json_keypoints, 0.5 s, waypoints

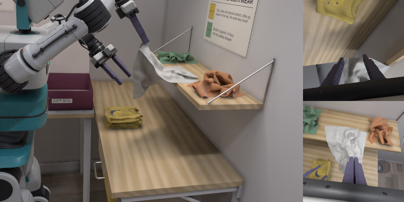R 521 -12 1300, 56 0 -83, 0 -100 0, 2. L 477 152 1086, 67 -36 -65, 70 62 37, 60. Base. Camera 218 -1171 1504, 27 89 -36, 96 -26 9
{"right": {"points": [453.0, -12.3, 1399.5, 520.5, -1.3, 1300.3, 520.5, -23.0, 1300.3]}, "left": {"points": [397.5, 195.7, 1163.9, 505.2, 176.9, 1100.4, 449.7, 127.7, 1071.0]}, "base": [0.0, 0.0, 0.000]}

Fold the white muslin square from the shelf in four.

{"right": {"points": [452.9, -12.2, 1399.4, 520.4, 0.0, 1300.2, 520.4, -24.1, 1300.2]}, "left": {"points": [386.4, 155.1, 1140.2, 496.8, 152.6, 1078.5, 456.2, 85.7, 1060.8]}, "base": [-0.1, 0.0, 0.000]}
